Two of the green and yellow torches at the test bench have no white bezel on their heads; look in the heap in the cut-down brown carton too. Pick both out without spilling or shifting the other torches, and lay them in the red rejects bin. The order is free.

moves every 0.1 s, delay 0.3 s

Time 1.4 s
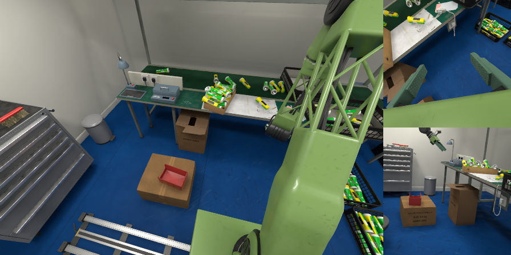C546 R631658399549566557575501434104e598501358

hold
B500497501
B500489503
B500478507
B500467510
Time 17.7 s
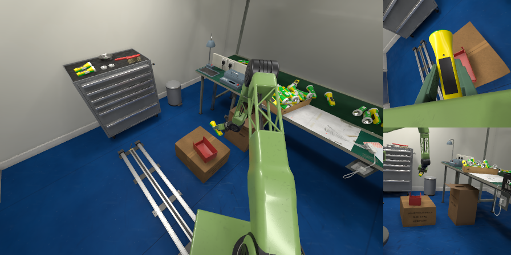C546 R552732473449570549585531544035e581574412

R483548513500498498500
R484548512500497498500
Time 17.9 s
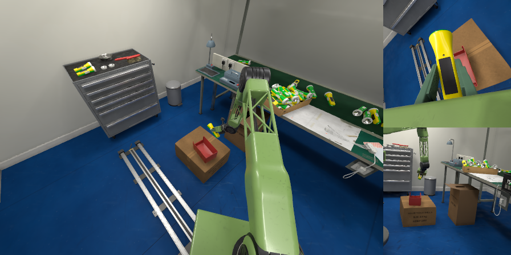C546 R548743476449571548584529546035e577583415

R484548511500497497500
R485548511500498497500
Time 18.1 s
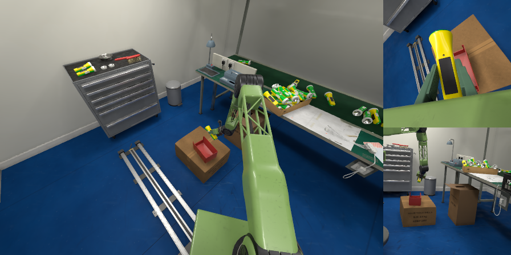C546 R544754479449572547584528547035e574594418

R487546510500498498500
R489540508500498499500
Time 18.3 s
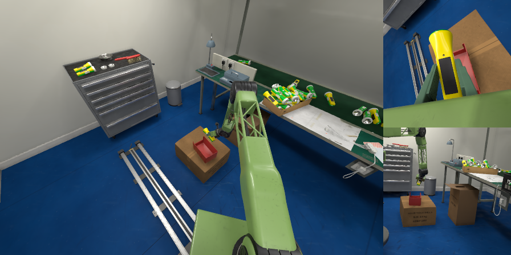C546 R540765481449573545583527549035e570605420

R492529506501499499500
R496515503
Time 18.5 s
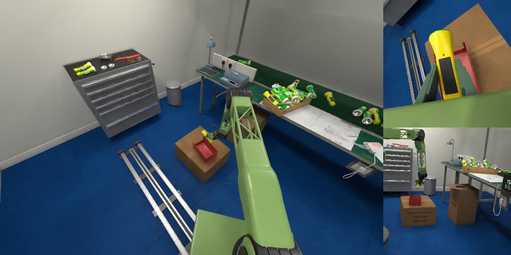C546 R537775484450574544582525551035e567615422

R499504501500500499500
hold
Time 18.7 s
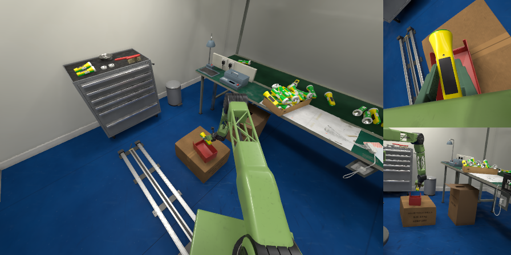C546 R535784486450575543582525552035e565625422

hold
hold
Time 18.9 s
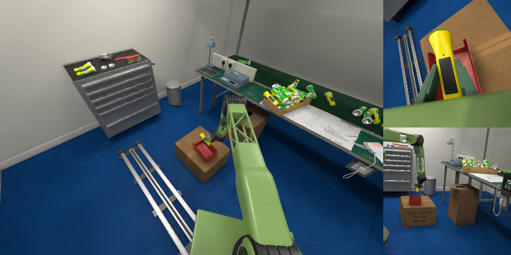C546 R534786486450575544582524552035e564629423

hold
R501500500
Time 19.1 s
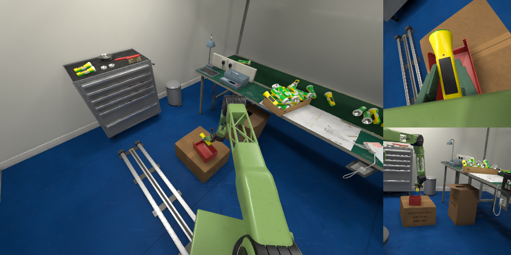C546 R534786486451575544582524552035e563629423

R502500500
hold
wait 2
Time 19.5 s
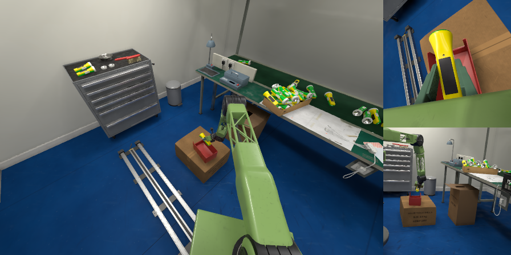C546 R534786486451575544582524552035e564629423

R493508491500499500500
R487518483
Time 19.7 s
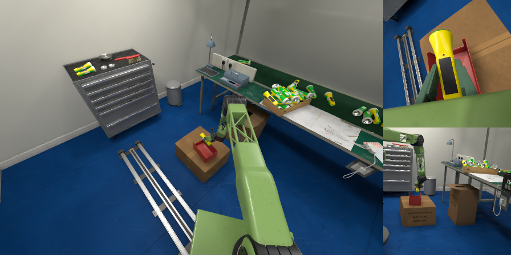C546 R535786486451575544582524552035e564629423

R485528482501499499500
R486534485
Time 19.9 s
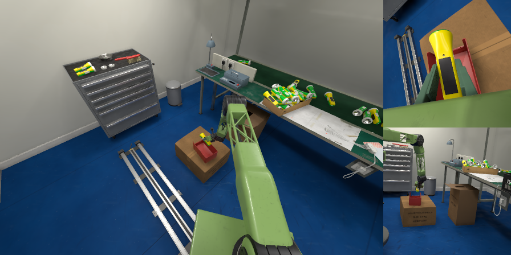C546 R534786486451575544582524552035e564629423

R491539490
R498539497500500500500
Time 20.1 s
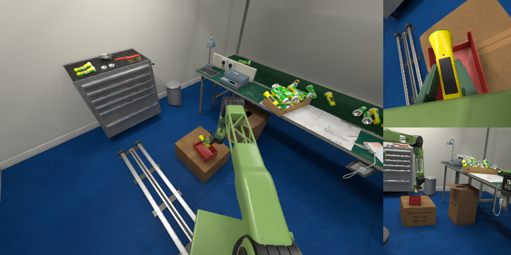C546 R531791482450575543582523553035e562631423

R501538499
R501535500
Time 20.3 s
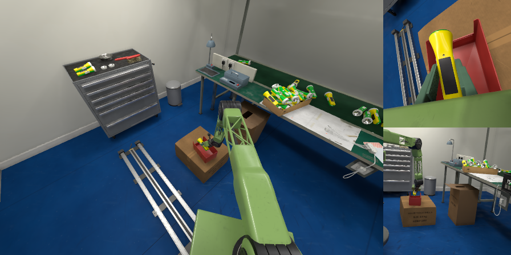C546 R528800478451575543581522554035e559638423

R500528500
R500520500
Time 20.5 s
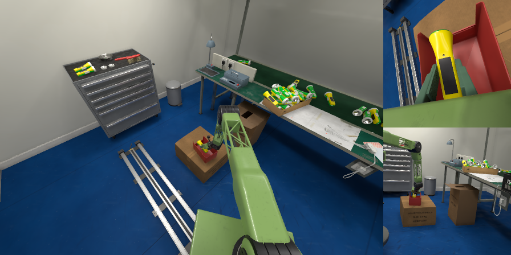C546 R528808478450576543581523554035e558647422

R500516500
R500516499500500500510
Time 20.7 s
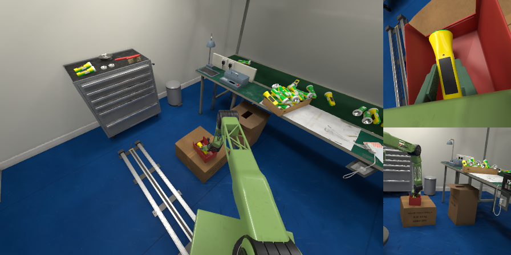C546 R528816478450576543581523554035e559655421

R500509500500500500507
hold
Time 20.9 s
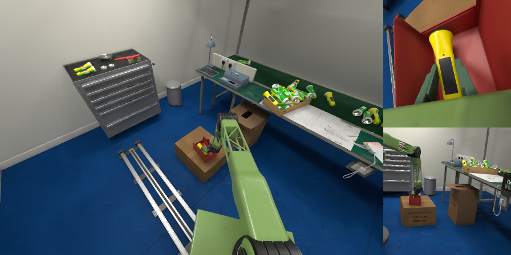C546 R528820478451576543581523554035e559660420

hold
R500501500
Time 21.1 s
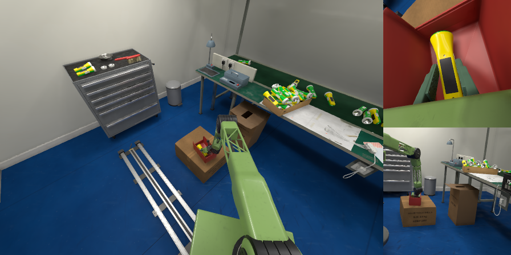C546 R528823478450576543581523554042e558664419

hold
hold
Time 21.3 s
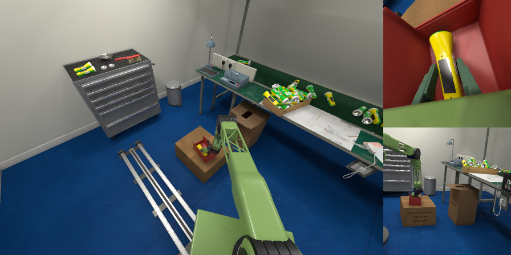C546 R528823478450576543581523554042e559664419

hold
R500487500
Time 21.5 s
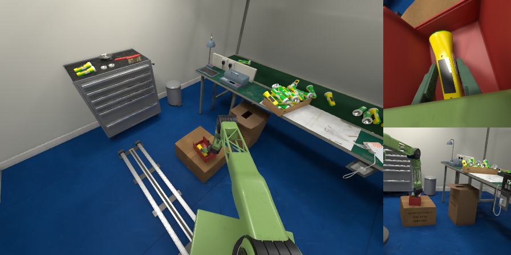C546 R528823478451576543581523554042e559664419

R500474500
R500463501
R500459499
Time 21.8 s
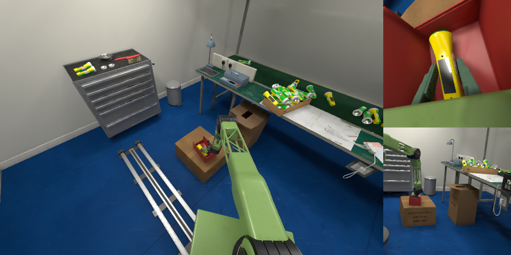C546 R528823478451576543581523554042e558664419

R500452500
R501449501499500500500
